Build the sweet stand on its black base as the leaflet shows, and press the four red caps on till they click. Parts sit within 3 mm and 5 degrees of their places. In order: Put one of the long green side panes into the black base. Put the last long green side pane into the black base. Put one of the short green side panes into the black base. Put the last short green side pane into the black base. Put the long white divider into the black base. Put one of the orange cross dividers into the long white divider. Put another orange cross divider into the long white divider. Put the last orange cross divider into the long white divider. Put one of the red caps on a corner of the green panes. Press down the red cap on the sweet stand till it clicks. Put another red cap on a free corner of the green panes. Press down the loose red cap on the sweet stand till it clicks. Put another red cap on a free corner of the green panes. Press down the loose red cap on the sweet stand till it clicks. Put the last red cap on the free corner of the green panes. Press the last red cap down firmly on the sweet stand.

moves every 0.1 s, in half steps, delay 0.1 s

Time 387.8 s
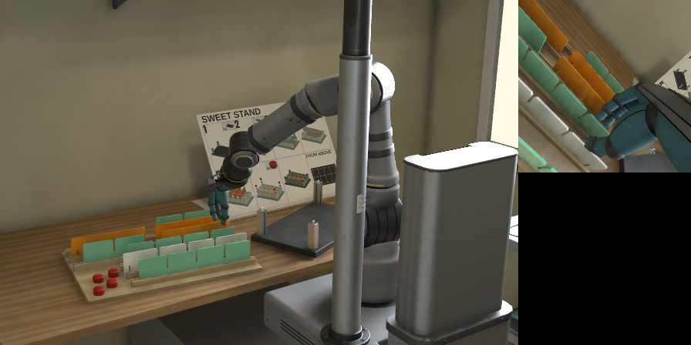C517 R474657658501600500455501589022t513522604i518557605m504558605e548569605

R438516400501506502500m500501500
R457512418
R475508450
R490504476
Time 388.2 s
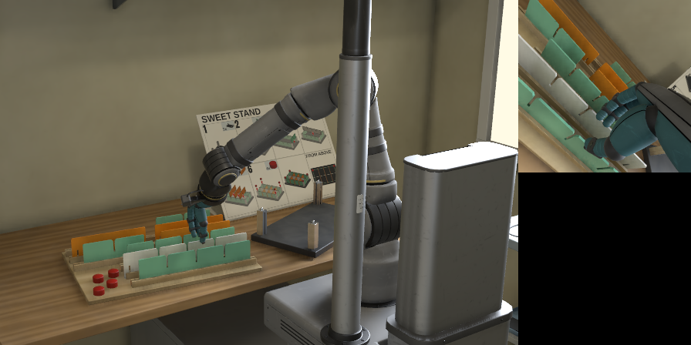C517 R464660643500600500457500590026t513520604i518559605m504559605e543570610

hold
hold
hold
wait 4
R502500504
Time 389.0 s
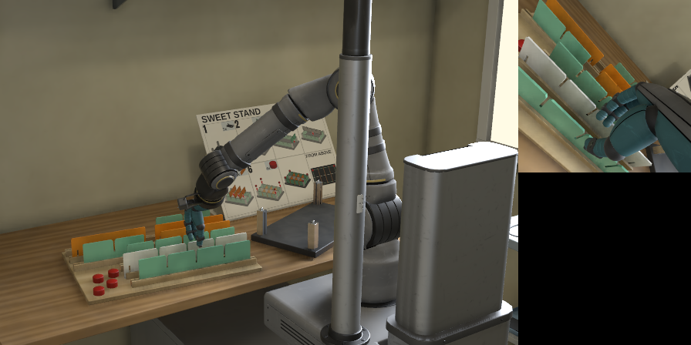C517 R463661641500600500457500591026t513520604i518559605m504559605e542570611

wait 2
R498526501498502501500t500505500i500495500m500495500
R498552501
R498564501t500505500i500495500m500495500
R499558503t500504500i500495500m500495500
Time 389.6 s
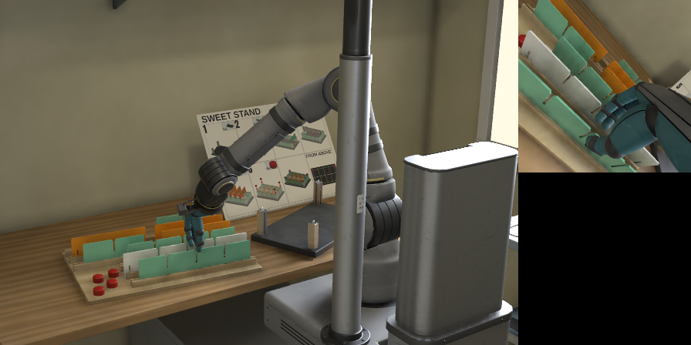C517 R463666641500600500458500591018t513524604i518554605m504555605e540571614

R500538500t500504500i500495500m500495500
Rt500504500i500495500m500494500
Rt500504500i500495500m500494500
Rt500504500i500495500m500494500
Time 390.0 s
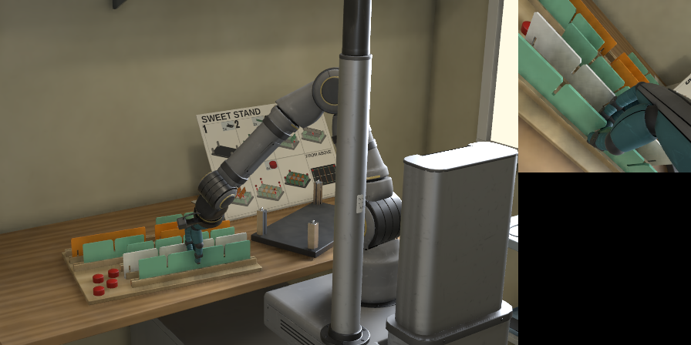C517 R463672641500600500458500591008t513528604i518549605m504549606e536573618

Rt500504500i500494500m500494500
Rt500504500i500495500
Rt500502500m500498499
Rt500504498i500497498m500498498
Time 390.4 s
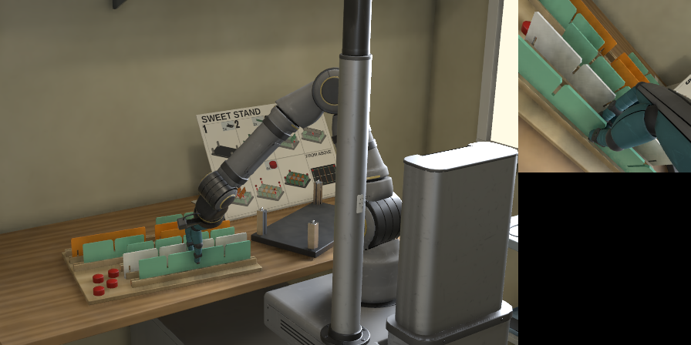C517 R463672641500600500458500591000t513531605i518544606m503544606e536573618

Rt501508496i499495497m500496497
Rt501511496i499493497
hold
R501496502
R501490502
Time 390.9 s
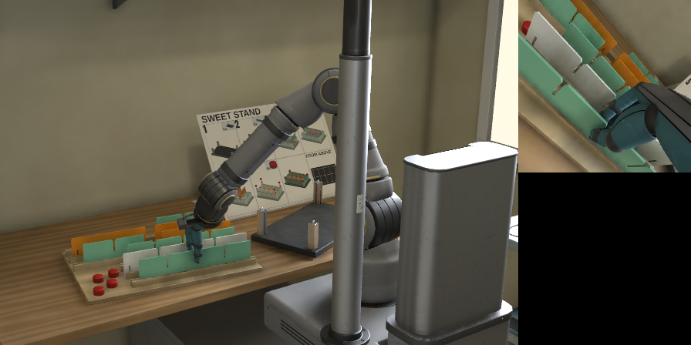C517 R463672641500600500458500591000t513532604i517543605m503544605e535573618

R501482502
R501464502
R501446502
R501426502
